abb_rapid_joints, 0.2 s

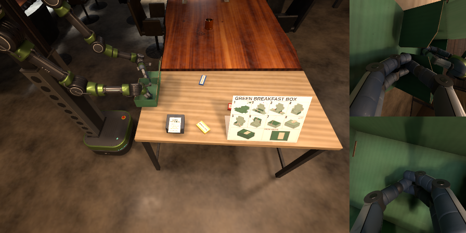R joints -10 17 64 54 -77 59, 595 -9 818, 31 27 -91, 39 -91 -14, 0, tips 0 -2 143, 12 2 144, -12 -3 141. L joints 19 12 48 99 -93 50, 551 140 838, 41 -76 -50, 5 -53 85, 0, tips 0 5 144, 12 -3 146, -12 -3 146. Torso joints 707. Base. Camera 938 -889 1817, -11 56 -82, 99 8 -7
T_ROB_R: MoveAbsJ [-10.3,17.1,63.9,53.7,-76.8,59.0], vmax, fine, tool0;
T_ROB_R: g_MoveTo 0.0;
T_ROB_R: Set_thumb [0.0,-1.5,142.8];
T_ROB_R: Set_index [11.5,1.5,144.3];
T_ROB_R: Set_middle [-11.5,-2.8,141.1];
T_ROB_L: MoveAbsJ [18.7,12.2,48.1,99.3,-93.0,49.8], vmax, fine, tool0;
T_ROB_L: g_MoveTo 0.0;
T_ROB_L: Set_thumb [0.0,4.7,143.8];
T_ROB_L: Set_index [11.5,-3.0,146.3];
T_ROB_L: Set_middle [-11.5,-3.4,145.8];
Set_torso [707.4];
Set_base [0.0,0.0,0.0];

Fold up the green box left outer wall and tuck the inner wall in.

T_ROB_R: MoveAbsJ [-10.6,16.9,62.4,53.7,-76.0,58.3], vmax, fine, tool0;
T_ROB_R: Set_thumb [0.0,16.7,132.3];
T_ROB_R: Set_index [11.5,-11.5,136.7];
T_ROB_R: Set_middle [-11.5,-13.5,137.6];
T_ROB_L: MoveAbsJ [12.8,11.2,55.9,91.4,-88.0,57.6], vmax, fine, tool0;
T_ROB_L: Set_thumb [0.0,4.4,144.0];
T_ROB_L: Set_index [11.5,-4.0,146.3];
T_ROB_L: Set_middle [-11.5,-2.4,145.8];
Set_base [-0.1,-0.1,0.0];
